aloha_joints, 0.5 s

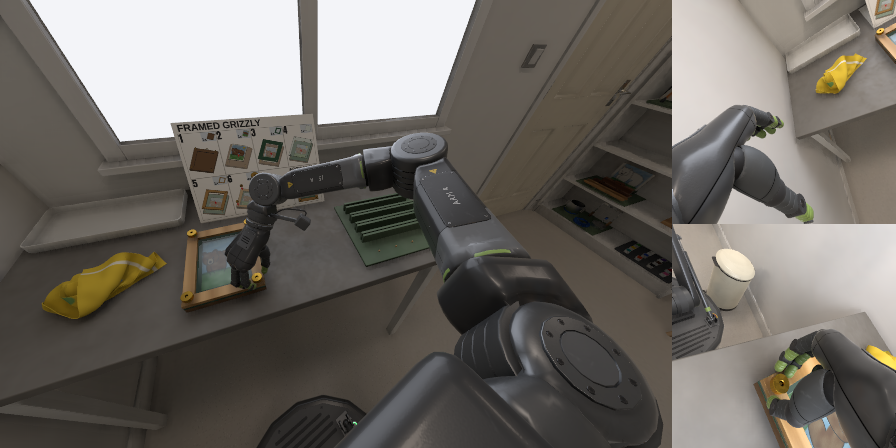R joints 97 37 -108 91 -52 58 105, 448 -90 48, 0 0 -100, -38 93 0, 31, tips 15 24 124, 24 69 125, 6 69 125, -10 40 66, -22 40 58. L joints 59 120 -19 124 114 -74 21, 298 407 348, 0 0 -100, -100 0 0, 96, tips 15 12 123, 21 -106 124, 4 -106 125, -13 -107 122, -28 -104 102. Torso joints 231. Base. Head -36 41. Camera 108 -49 541, 55 -45 -71, -59 -81 6
[1.026, 2.088, -0.336, 2.164, 1.985, -1.291, 0.373, 1.00, 0.015, 0.012, 0.123, 0.021, -0.106, 0.124, 0.004, -0.106, 0.125, -0.013, -0.107, 0.122, -0.028, -0.104, 0.102, 1.702, 0.639, -1.880, 1.584, -0.902, 1.011, 1.841, 0.32, 0.015, 0.024, 0.124, 0.024, 0.069, 0.125, 0.006, 0.069, 0.125, -0.010, 0.040, 0.066, -0.022, 0.040, 0.058, 0.231, 0.000, 0.000, 0.000, -0.630, 0.707]

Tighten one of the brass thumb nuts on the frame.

[1.026, 2.088, -0.336, 2.164, 1.986, -1.291, 0.373, 1.00, 0.015, 0.012, 0.123, 0.021, -0.106, 0.124, 0.004, -0.106, 0.125, -0.013, -0.107, 0.122, -0.028, -0.104, 0.102, 1.658, 0.291, -1.833, 1.221, -0.983, 1.715, 0.905, 0.32, 0.015, 0.024, 0.124, 0.024, 0.069, 0.125, 0.006, 0.070, 0.125, -0.010, 0.040, 0.066, -0.021, 0.039, 0.060, 0.231, 0.000, 0.000, 0.000, -0.630, 0.707]
